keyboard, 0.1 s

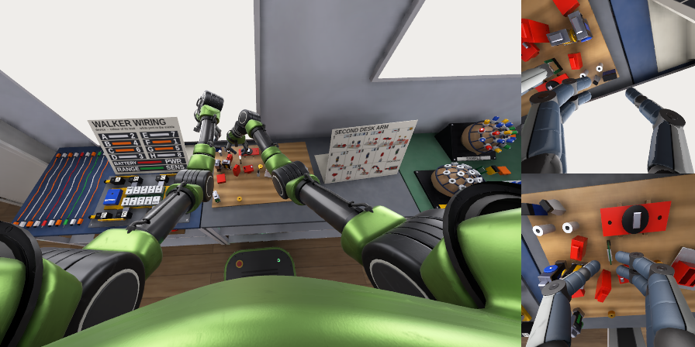R -118 760 559, 0 100 0, 100 0 9, 21, tips 0 -20 145, 12 19 146, -12 19 147. L -256 686 608, 0 100 0, -91 0 41, 49, tips 0 34 145, 12 -32 147, -12 -32 147. Base. Camera 1583, 0 87 49, 100 0 0

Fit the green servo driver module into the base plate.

R> d1 f5 s2 q1
